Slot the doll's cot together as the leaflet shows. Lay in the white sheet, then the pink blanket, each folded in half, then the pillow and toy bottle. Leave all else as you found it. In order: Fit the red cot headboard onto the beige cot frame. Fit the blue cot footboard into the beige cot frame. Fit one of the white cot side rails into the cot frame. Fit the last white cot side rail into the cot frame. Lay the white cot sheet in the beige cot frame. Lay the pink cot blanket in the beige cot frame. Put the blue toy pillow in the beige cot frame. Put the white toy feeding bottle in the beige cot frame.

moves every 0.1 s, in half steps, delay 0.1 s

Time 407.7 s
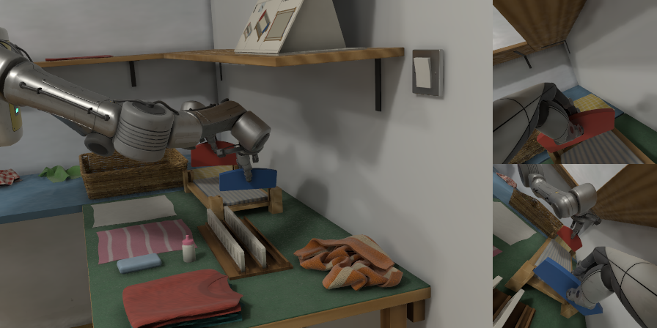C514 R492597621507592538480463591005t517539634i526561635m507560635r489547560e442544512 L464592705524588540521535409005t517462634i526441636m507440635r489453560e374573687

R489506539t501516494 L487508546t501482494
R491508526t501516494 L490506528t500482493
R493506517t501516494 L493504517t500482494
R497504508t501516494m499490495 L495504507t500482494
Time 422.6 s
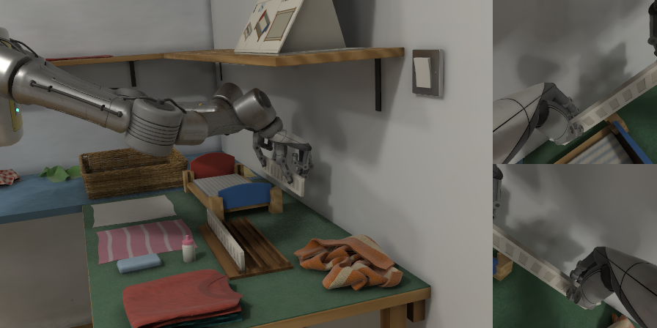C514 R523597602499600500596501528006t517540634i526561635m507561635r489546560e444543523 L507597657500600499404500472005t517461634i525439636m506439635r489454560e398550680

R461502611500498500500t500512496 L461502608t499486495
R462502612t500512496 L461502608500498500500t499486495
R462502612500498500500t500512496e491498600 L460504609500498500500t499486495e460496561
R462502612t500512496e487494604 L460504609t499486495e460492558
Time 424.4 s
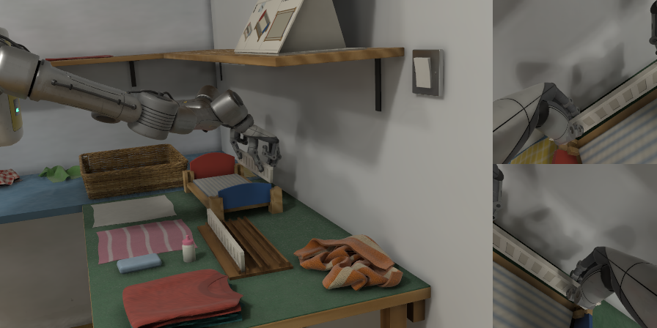C514 R505601658500600500595500531006t517540634i526561635m507561635r489546560e436544572 L488602713500600499405500469005t517461634i525440636m507439635r489454560e374551711

R498504494502498493500t499512496m500494497 L496502493503498495500t497486496
R498506494505498490500t499512496 L495506491505498490500t497486496
R495508494505498490500t499512496 L492508491504498489500t497485495
R496508495503498492500t499512496 L493508492503498492500t497485495
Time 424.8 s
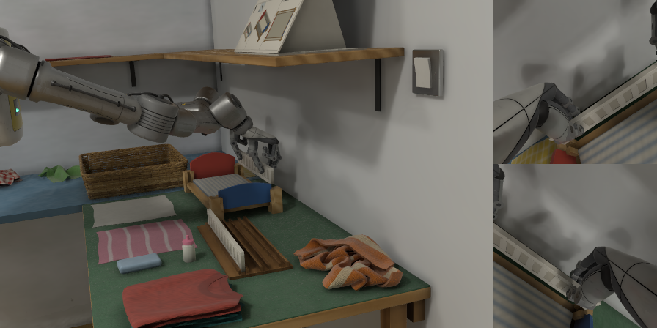C514 R505602658504600501595496532006t517539634i526561635m507561635r489546560e436545570 L488603713503600501405504468006t517461635i525440636m507439635r489454560e373553711

R497508497t499512496 L496508495t497485495
R497510497t499512496 L499508496t497486495
R497510497t499512496 L499508496t497486495
R497508497t499512496 L499508496t497486495
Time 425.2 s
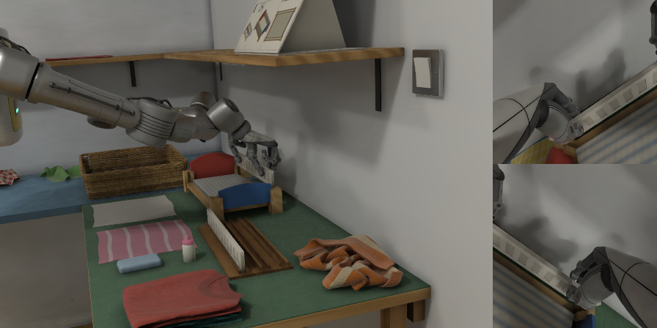C514 R505604658507600503594492533006t517539634i526561635m507561635r489546560e436548569 L488605712507600503406507468005t517461635i525440636m507439635r489454560e371555710

R497506497t499512496 L497508497t497486495m499505498
R496504498t499512496 L497504497t497486495
R497502500t499512496 Lt497486495
Rt499512496 Lt496486495m500506497
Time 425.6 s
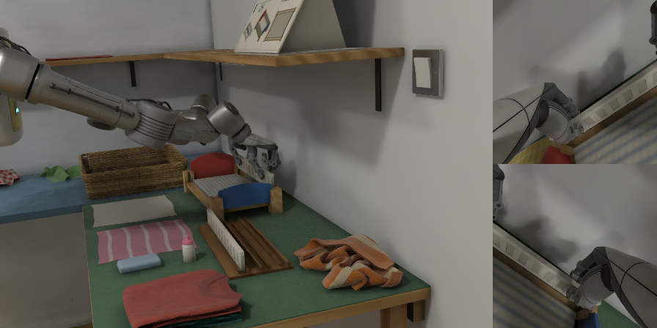C514 R505607658507600503594492533006t517539634i526561635m507561635r489546560e435549569 L488607712507600502406507468006t517461634i525439636m507439635r489454560e371556710

Rt499512496 L499498496t496486495
Rt499512496 Lt496486495
R496502498t499512496 L499504496t496486495
R496514498t499512496 L499514498499502498500t496486495
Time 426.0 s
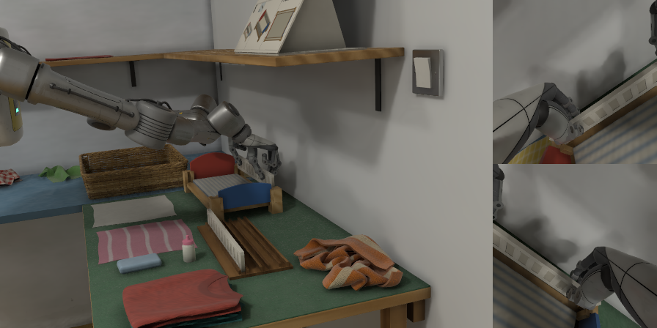C514 R506607658507600503594492533006t517539634i526561635m507561635r489546560e435549569 L488607712507600503406507468006t517461634i525440636m507439635r489454560e371556710

R494522500t499512496 L499524498t496486495
R496526501t499512496 L497528500t496486495
R497522500t499512496 L499524498t496486495i499506498m500505498
R496518498t499512496 L497520497t496486495
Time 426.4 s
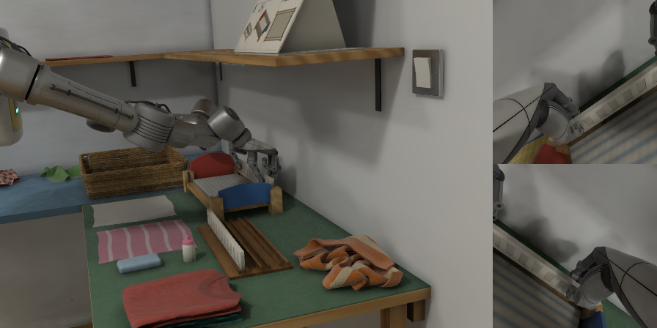C514 R505611658507600503594492533006t517539634i526561635m507561635r489546560e433550571 L488612713508600502405508469005t517461634i525440636m507439635r489454560e371558708

R496510498t499512496 L497512497t496486495
R496504498t499512496 Lt496486495
Rt499512496 Lt495486496
Rt499512496 Lt495486496
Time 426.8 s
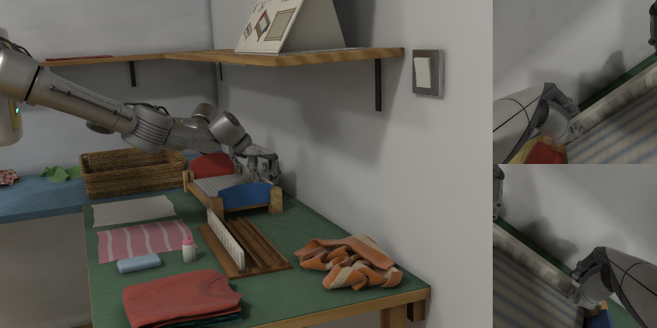C514 R505614658507600503594492533006t517539634i526561635m507561635r489546560e432551572 L488614713508600502405508469005t517461634i525439636m507439635r489454560e371559707

Rt499512496 Lt495486495
Rt499506499i499497499m500497499 L499500498t497493498i500503499m500503499
R496496498t500499500i500499500m500499500 L499498498t500500499i500501500m500501500
Ri500501500m500501500 L499494498t500501500i500499500m500499500
R496494498
R497474497t500499500i500501500m500501500 L497472497t500500499i500499500m500499500
R499438496i500501500m500501500e523470493 L497438497t500500499i500498500m500498500
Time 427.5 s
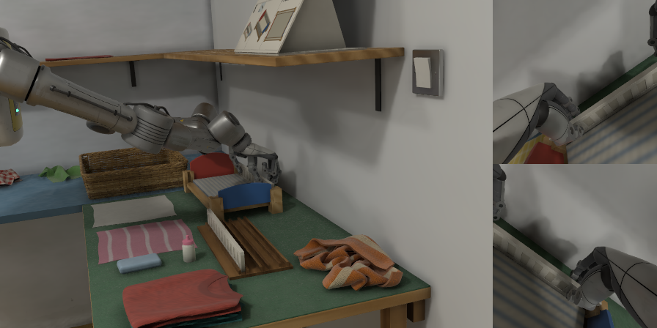C514 R505614658507600503594492533009t516538634i526563636m507563635r489546561e432551572 L488614713507600502405508469009t516463635i526438636m507438635r489454560e371559708

R494418481t499495500i500505500m500505500 L496416483t499504500i500495500m500495500r500500501
R489424454498502501500t499493500i500508500m500509500r500498505 L492426457t499509500i500491500m500492500r500502505e509474513
R484452424i500507500r500497507 L487450427500500503500t499507501m500493500r500501506
R482478399r500498507 L484474402498502504500t499504500r500501506
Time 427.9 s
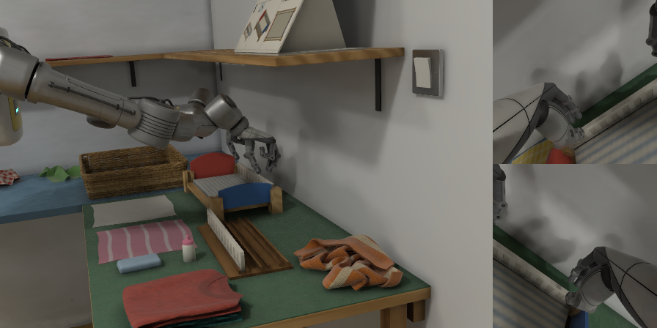C514 R504600653508600502594492532021t516532634i526569635m507569635r489545563e438547564 L487600707508600502405508468021t515469634i526431636m507431635r489455563e370555711

R478496386498502504500r500500506 L480492388498502504500r500501506
R477498382r500500504e508514387 L478498384500502503500
R476498383498502504500e504508388 L477498385500502503500r500501503
R474500382498502504500e497506389 L477500385
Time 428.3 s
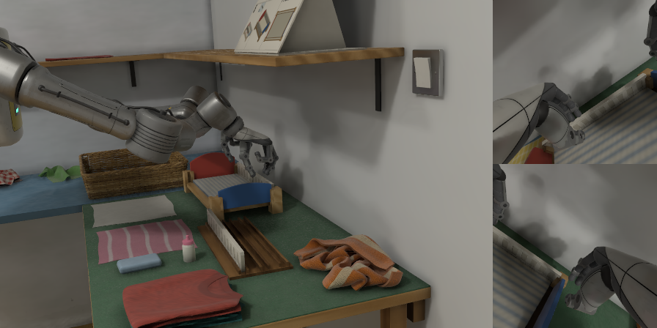C514 R500598631507600502595493531025t515530634i526571635m507572635r489543571e441551541 L483598685506600501405506469026t515471634i526429636m507429635r489456570e371558707

R474502382498502504500 L478500386498502504500
R477500382498502504500 L478498386
R476500383498502504500 L478498386e531516450
R476500383498502504500 L478498386500502503500
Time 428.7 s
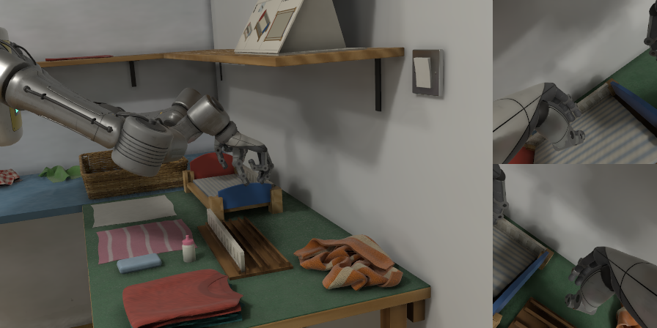C514 R495598608505600502595495530025t515530634i526571635m507572635r489543571e439552517 L479598662504600501405504470026t515471634i526429636m507429635r489457571e375563699

R476500383498502504500e474484400 L478496386498502504500
R476500383498502504500e470478399 L478498386498502504500
R477498385498502504500e464474401 L478498386
R476498383498502504500e459472403 L478498386500502503500
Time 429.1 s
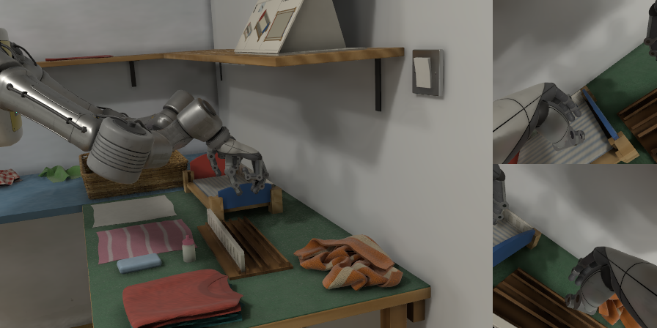C514 R490598585503600501596497529025t515530634i526571635m507572635r489543571e433549496 L475598639502600500404502471026t515471634i526429636m507429635r489457571e381567688

R475500386498502504500e454468407 L478498386
R474502388e452462412 L478502389498502504500
R476508396497502503500e452464423 L480508398
R480520409 L482520412
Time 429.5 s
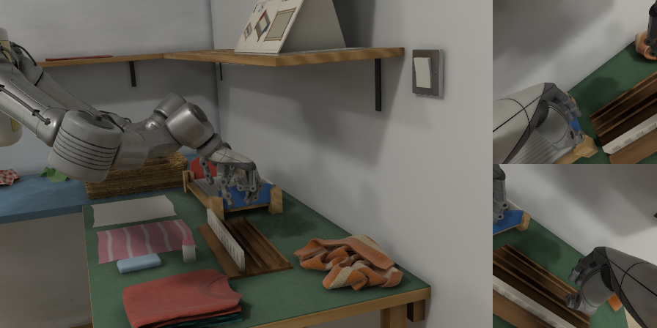C514 R486598561501600500596499527025t515530634i526571635m507572635r489543571e424543475 L471598616500600500404500472026t515471634i526429636m507429635r489457571e386569674

R483532425 L482530428
R485542437 L484540439
R489536454 L488536455500500500500
R493526477 L494526478
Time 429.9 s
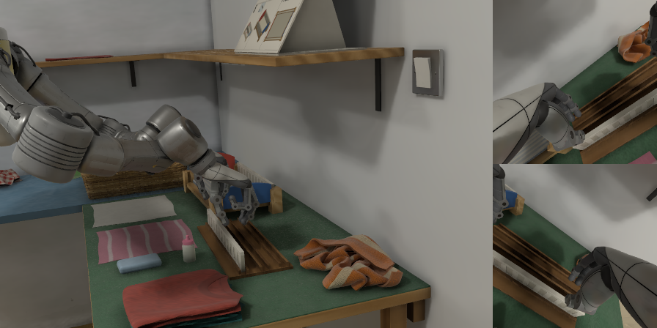C514 R483605546500600499596500527025t515530634i526571635m507572635r489543571e414539464 L468605601500600500404500472026t515471634i526429636m507429635r489457571e387572662

R496512495500500500500 L496514495
hold
hold
L498498501
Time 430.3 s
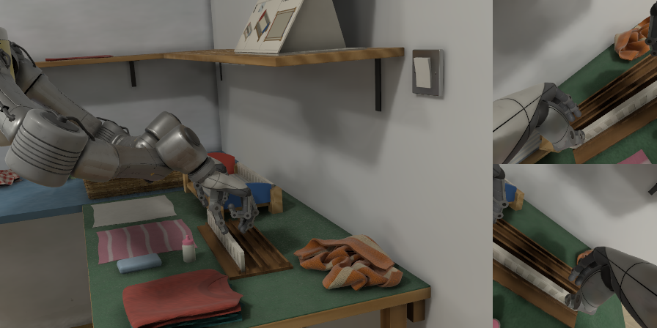C514 R482608544500600499596500527025t515530634i526571635m507572635r489543571e412540463 L468608599499600500404499472026t515471634i526429636m507429635r489457571e386573660

hold
R500510500 L498510501
R501530502500498500500 L495530504e495506504
R501548502501498502500 L494550505500502500500e491510505
R498554501 L495556504
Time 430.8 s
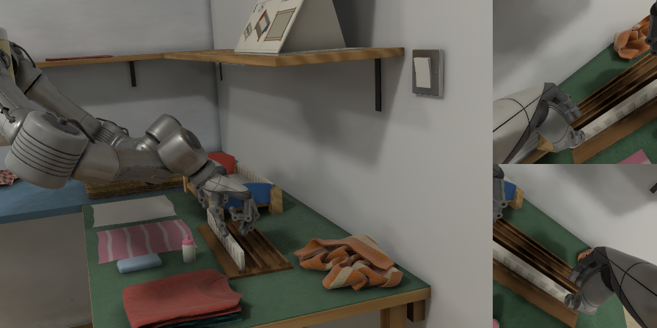C514 R482610544500600499596500527025t515530634i526571635m507572635r489543571e412542463 L468610599499600500404499472026t515471634i526429636m507429635r489457571e386574660

R498546501t500503500i500496500m500496500 L496546501t501497500i500505499m500504500
R496530501t501504500i500495500m500495500 L497528500t501495500i500507499m500505500
R497512500t501504500i500495500m500495500 L497512500i500506500m500505500
Rt501504500i500494500m500494500 Lt501496500i500504500m500505500
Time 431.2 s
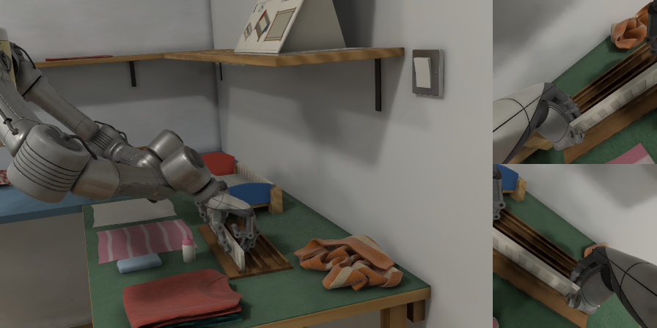C514 R483620544499600500596501528020t516532634i526568636m507569636r489543571e411548465 L467620600499600500404499473020t515468634i526433635m507432635r489457571e384576660

Ri500494500m500494500 Lt501497500i500505500m500505500
Rt500503501i500494500m500494500 Lt501497500i500505500m500505500
Rt500503501i500494500m500494500 Lt501496500i500505500m500505500
Rt501504500i500494500m500494500 Li500505500m500505500
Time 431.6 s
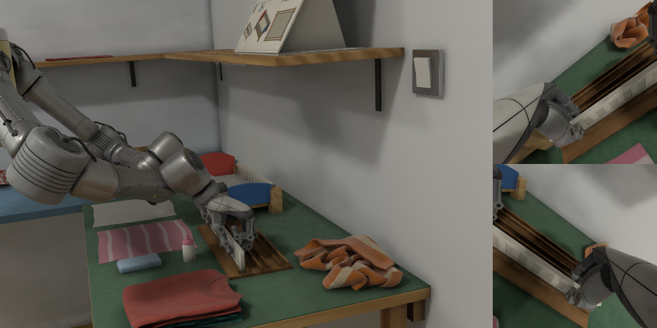C514 R483621544499600500596501528010t516536634i526562636m507562636r489543571e410548465 L467621599499600500404499473011t516464634i526438635m507437635r489457571e383577659

Ri499498499m500498499 Lt500499500i500501500m500501500
Rt501510497i498496498m499497498r500500499 Lt501494498i499503498m499502498
Rt502515495i498494497m499495496r500500497 Lt501488496i498505497m499504497r500500497
Rt502516494i498492497m499493496 Lt501485495i498507497m499507496
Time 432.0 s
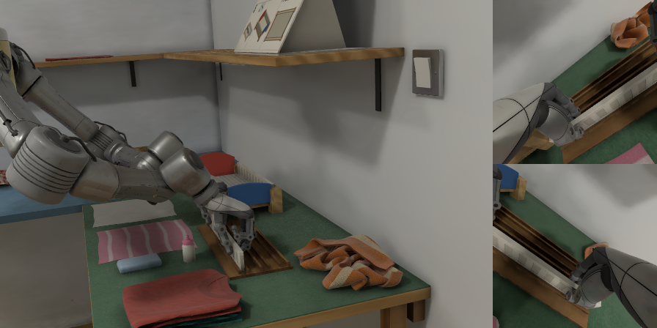C514 R483621544499600500596501528007t516537635i526559636m507559636r489543571e410548465 L467621599499600500404499473007t516464634i526440636m507440636r489457571e383576659

Rt501515495r500500497 Lt501486496r500500497
R500474503t501514495r500500497 L500474503t501487496r500500497
R500436503t501514496r500500497e515460490 L501436504t501487496i498508498r500500497
R507406505t501514496r500501497e522442489 L508406506t501487495r500499497
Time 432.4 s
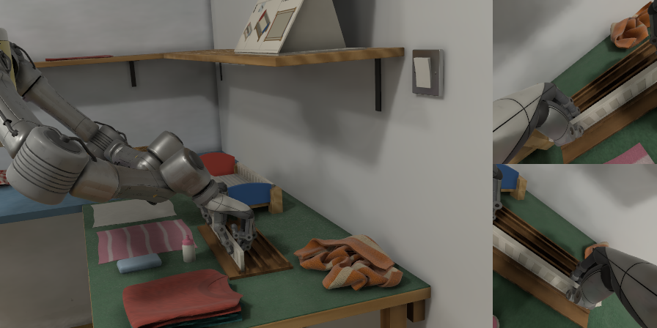C514 R483620544499600500596501528005t516538634i525559636m507559635r489543567e410548465 L467620599499600500404499473006t516462634i526440635m507440635r489457567e384576660

R516398510t501514495r500501497e527442495 L515398508t501487495r500499497
R519410528t501515495r500501497e535460512 L516412528t501487496r500499497
R512434556t501514495r500501497e542490533 L510436557t501487496i499507497m500506497r500499497
R500458582t501514496i499492497e546514550 L498460584t500487496
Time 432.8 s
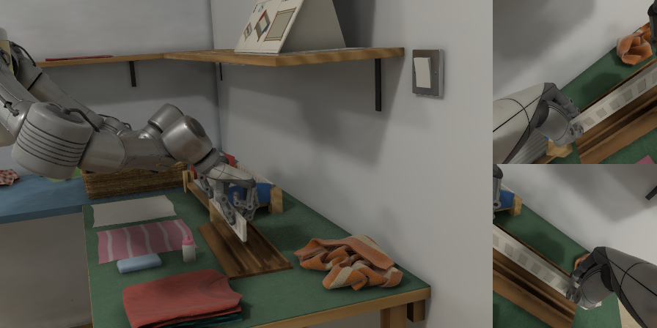C514 R486602547500600500596500528005t516538634i525559636m507559635r489544563e415537464 L470601602500600500404500473005t516462634i525441636m507441635r489456563e389570662

R489480597499500498500t500514496r500501498e547532563 L490482599t500487496r500499498
R483492602t500514495r500502499e544540573 L483496602t500487496r500498499
R480498602t500515495e541544578 L480500602t500487496
R477500602t500515495e538540581 L476500603t500486496
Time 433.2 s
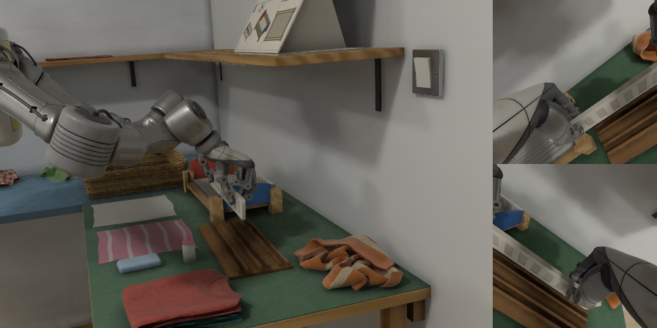C514 R485596562500600500596500528005t516538635i526559636m507559635r489546560e424542476 L470596618500600500404500473006t516462634i526441635m507441635r489454561e385569676

R473502603t500514495e537538585 L471500604500498500500t500487496
R468502607500498500500t500514495e533536587 L464504605t500487496
R467502608t500514495e529536591 L463504607500498500500t500487496
R465502607500498500500t500515495e524532595 L463502607500498500500t500487496
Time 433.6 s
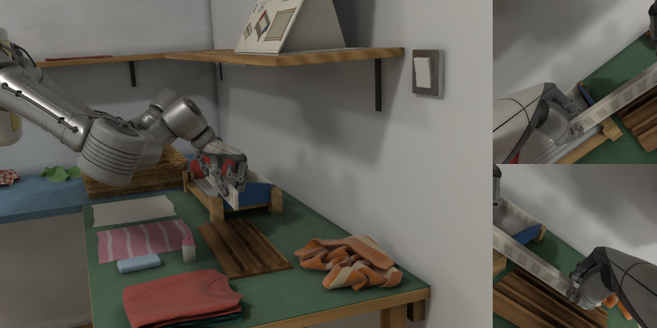C514 R480597586500600500596500528005t516538634i526559636m507559635r489547560e432550492 L464597641500600499404500472005t516462634i526441636m507441635r489453560e375570691

R465502607500498500500t500515495e520528596 L461502605500498500500t500487496
R465502607t500515495e519522598 L461502605t500487496m499506498
R464502605502496499500t500514495 L461504605500498500500t500487496
R464502605t500514495 L461504605t500487495e435478562
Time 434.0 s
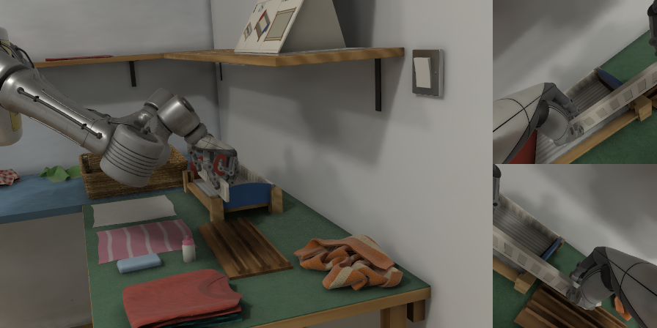C514 R474598605499600500596501529005t516538634i526559636m507559635r489547560e436556512 L457598660500600499404500471005t516462634i526441636m507441635r489453560e361569706

R466502604t500514495 L463502604501498502500t500487496e435474559
R467502603500498500500t500515496 L463502601503496500500t500487496e437472552
R469502596t500514496 L465504594t500487496
R473504579t500515496 L472506577500498500500t500487496
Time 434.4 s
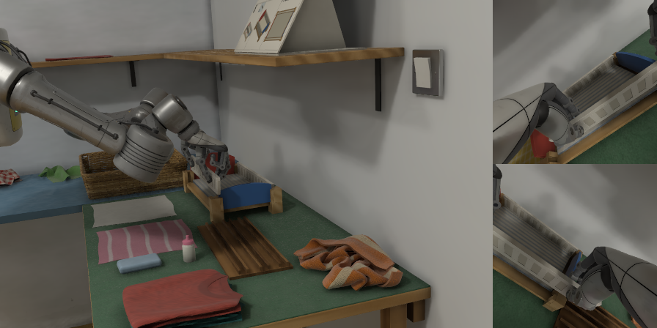C514 R467599629500600500595500531005t516538634i526559636m507559635r489547560e437558533 L449599684500600500405500470006t516462634i526441636m507441635r489453560e347564718

R481508554t500515495 L479508555t500487496
R488508532t500515495 L486506533t500487496
R492508518t500514495 L492506518t499487496
R495506510t499514495 L495504510t499487496
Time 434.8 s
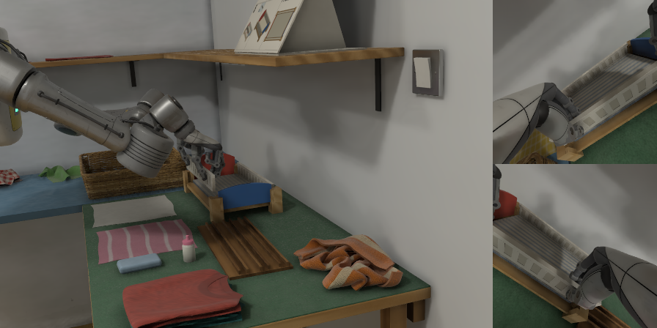C514 R463601642500600500595501531005t516538634i526559636m507559635r489547560e435560545 L444601696500600499405500469006t516462634i526441635m507441635r489453560e338561723

R497504503t499514495 L498504504t499487496
Rt499514495 Lt499486496
Rt499514495 Lt499486496
R499498496t499514495 L497498497t499487496
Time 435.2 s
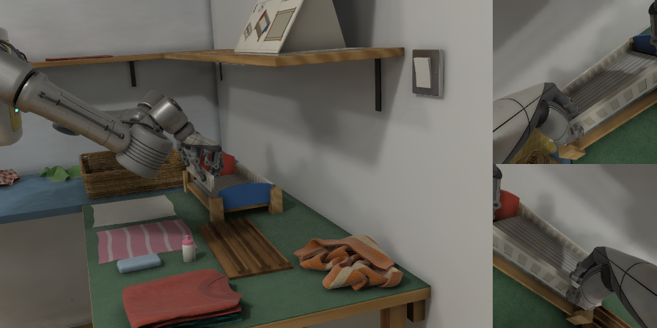C514 R462602644500600500595500531005t516538634i526559636m507559635r489547560e435560547 L444602699500600500405500469005t516462634i526441635m507441636r489453560e337561723

Rt499514496 Lt499487496
Rt499514496m500494497 Lt499487496
Rt499514496 Lt499487496
Rt499515495 Lt499487496
R500498494t499514495 L499498496t499487496
Rt499514495 Lt499487496
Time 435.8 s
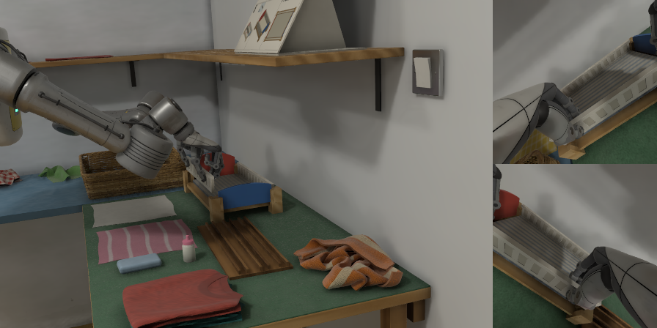C514 R462602644500600500595500531005t516538634i526559636m507559635r489547560e435561547 L444602699500600500405500469005t516462634i526441636m507441636r489453560e337561723

Rt499514495 Lt499487496
R499498496t499514496 L500496497t499487496
Rt499514496 Lt499487496
Rt499514496e506494500 Lt499487496
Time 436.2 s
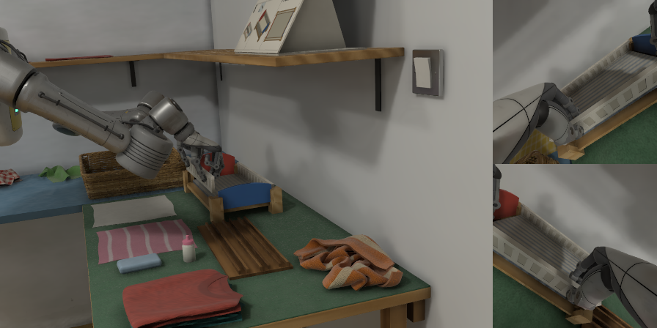C514 R462602644500600500595500531005t516538634i526559636m508559635r489547560e435561546 L444602698500600500405500469005t516462634i526441636m507441636r489453560e337561723

R497500497500500497500t499514495 L499500498500500497500t498487496
R497502497502500496500t499514495 L499500498503500495500t498487496
R497504497503500495500t499514495 L499502498503502495500t498487496
R499506496503500495500t499514496 L499504498503502495500t498487496
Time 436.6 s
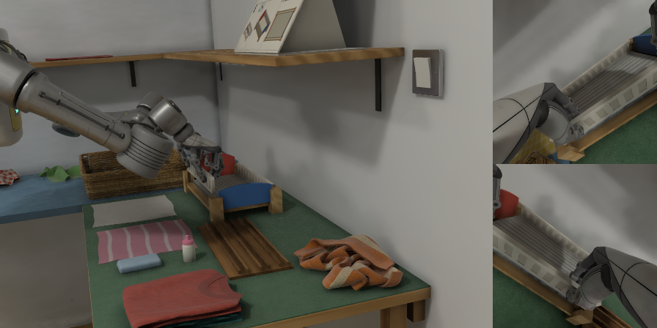C514 R462603644502600501595498531005t516538634i526559636m508559635r489547560e435560546 L444603698502600501405502469005t516462634i526441636m507441636r489453560e337562723

R497508497t499514496 L499506498t498487496
R500508497t499514496 L499508498t498487496
R500508497t499514496 L499508498t498487496
R500508497t499514495 L499508498t498487496
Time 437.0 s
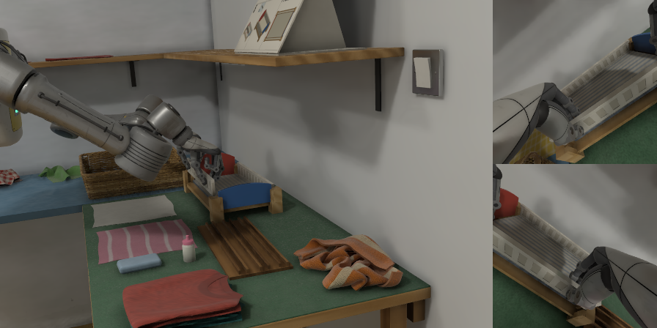C514 R462605644504600502595496531005t516538634i526559636m508559635r489547560e434562545 L444605698504600501405504470005t516462634i526441636m507441636r489453560e335563722

R497510497t499514495 L499508498t498487496
R497508497t499514495 L499508498t498487496
R497506497t499514496 Lt498487496
Rt499514496 L497500500t498487496
